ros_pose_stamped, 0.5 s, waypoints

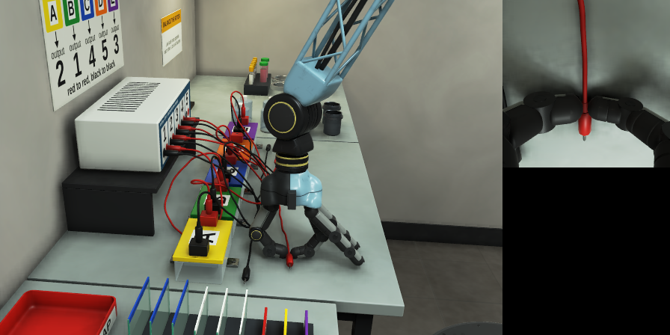R 509 434 3, -7 9 -99, -92 -39 3, 4, tips 0 -15 157, 30 125 157, 0 11 160, -30 125 157. Base. Camera 214 1235 550, 39 -83 -39, -90 -44 2
pose: {position: {x: 0.5089, y: 0.4342, z: 0.0032}, orientation: {x: -0.832, y: 0.552, z: 0.053, w: 0.019}}
gripper: {position: 0.0036}
thumb: {thumb_x: 0.0000, thumb_y: -0.0154, thumb_z: 0.1571}
index: {index_x: 0.0303, index_y: 0.1251, index_z: 0.1566}
middle: {middle_x: 0.0000, middle_y: 0.0114, middle_z: 0.1597}
ring: {ring_x: -0.0303, ring_y: 0.1250, ring_z: 0.1567}
base: {forward: 0.0000, left: 0.0000, turn_left: 0.000}

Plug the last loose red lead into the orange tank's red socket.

pose: {position: {x: 0.5083, y: 0.4340, z: 0.0012}, orientation: {x: -0.832, y: 0.552, z: 0.054, w: 0.018}}
gripper: {position: 0.0000}
thumb: {thumb_x: 0.0000, thumb_y: 0.0014, thumb_z: 0.1474}
index: {index_x: 0.0303, index_y: 0.1128, index_z: 0.1666}
middle: {middle_x: 0.0000, middle_y: -0.0145, middle_z: 0.1425}
ring: {ring_x: -0.0303, ring_y: 0.1109, ring_z: 0.1679}
base: {forward: 0.0004, left: 0.0000, turn_left: 0.000}
